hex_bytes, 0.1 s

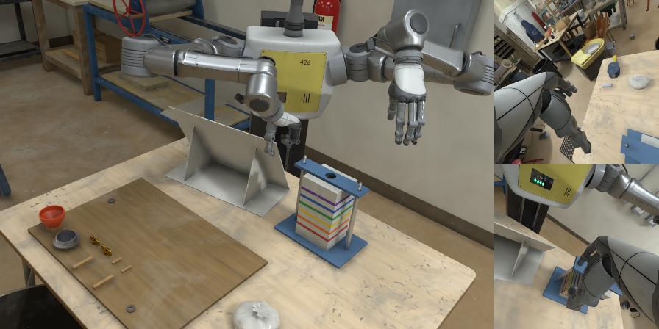R 132 662 1163, 1 100 -1, 75 0 66, 33, tips 14 16 126, 16 84 126, 6 47 80, -11 43 71. L 382 489 999, 0 100 0, -2 0 100, 104, tips 9 10 133, 25 -112 135, 6 -113 135, -11 -113 131. Base. Camera 953, 3 52 85, 100 -6 0

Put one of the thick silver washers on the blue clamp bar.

907719835817805844C7D80A81C7FF7FF819801800800800800800800800800800800800800000800800800800800800800800800800800800800800800
